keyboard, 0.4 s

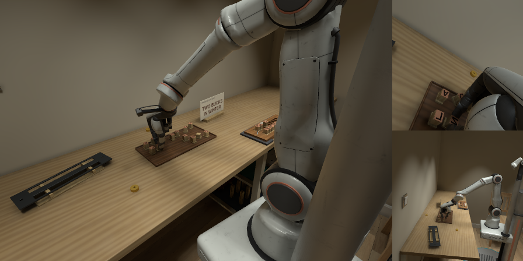R -165 426 715, 0 100 0, -53 0 85, 1, tips 21 50 176, 22 84 178, 9 61 101, -14 57 89, -30 57 80. Base. Camera 1264, -1 46 89, 100 2 0

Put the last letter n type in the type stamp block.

> d2 r12 w1 x1 thumb 0 -1 1 index 0 0 1 middle 0 0 -5 ring 0 1 -5 little -1 0 -4
